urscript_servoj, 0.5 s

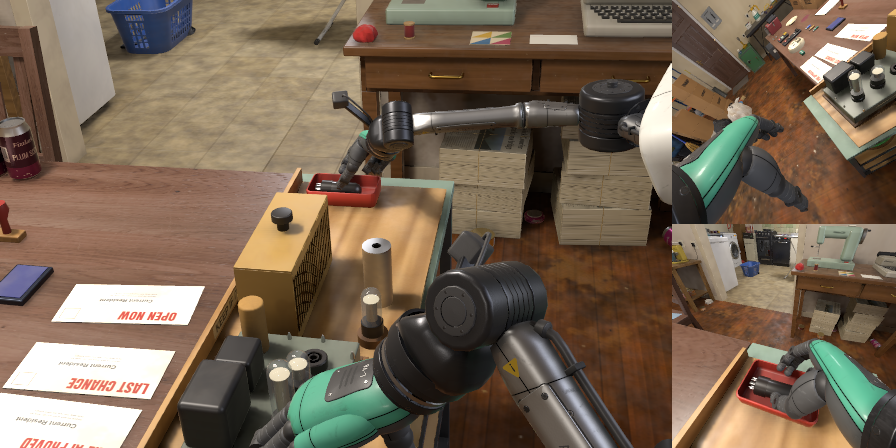R joints 102 65 -85 74 -138 68 -58, 704 -549 53, 55 1 -83, 0 -100 -1, 33, tips 15 23 124, 24 71 125, 7 71 125, -10 41 62, -22 40 56. L joints 115 81 -59 121 86 -92 38, 491 311 246, 0 0 -100, -100 0 0, 96, tips 15 12 123, 21 -106 124, 4 -106 125, -13 -107 122, -28 -104 102. Torso joints 100. Base. Camera 364 740 749, 23 -83 -51, -97 -23 -6
servoj([1.7743, 1.1277, -1.4882, 1.2986, -2.4127, 1.1892, -1.0161]) # right
rq_move(168) # right
set_thumb([0.015, 0.023, 0.124]) # right
set_index([0.024, 0.071, 0.125]) # right
set_middle([0.007, 0.071, 0.125]) # right
set_ring([-0.010, 0.041, 0.062]) # right
set_little([-0.022, 0.040, 0.056]) # right
servoj([2.0049, 1.4157, -1.0287, 2.1063, 1.5000, -1.6100, 0.6668]) # left
rq_move(0) # left
set_thumb([0.015, 0.012, 0.123]) # left
set_index([0.021, -0.106, 0.124]) # left
set_middle([0.004, -0.106, 0.125]) # left
set_ring([-0.013, -0.107, 0.122]) # left
set_little([-0.028, -0.104, 0.102]) # left
set_torso([0.100])
set_base([0.000, 0.000, 0.0000])

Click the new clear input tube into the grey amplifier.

servoj([1.8612, 1.2657, -1.4395, 1.5518, -2.3625, 1.2967, -1.2066]) # right
rq_move(137) # right
set_thumb([0.015, 0.017, 0.124]) # right
set_index([0.023, 0.076, 0.125]) # right
set_middle([0.007, 0.077, 0.125]) # right
set_ring([-0.010, 0.041, 0.065]) # right
set_little([-0.022, 0.040, 0.059]) # right
servoj([2.0044, 1.4151, -1.0292, 2.1053, 1.4994, -1.6095, 0.6664]) # left
set_base([0.000, 0.000, 0.0001])
